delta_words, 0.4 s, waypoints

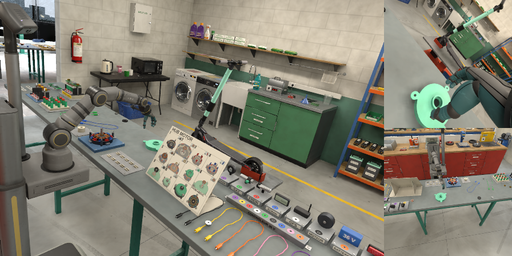R -194 627 1651, -2 100 1, 59 1 81, 60, tips 13 3 105, 18 76 105, 4 76 105. Base. Camera 773, 5 34 94, 99 -15 0

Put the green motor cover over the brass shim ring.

R right 61 down 58 away 9 cw 5 tipright 2 close 1t500501500i500500500m500501500 B500500500
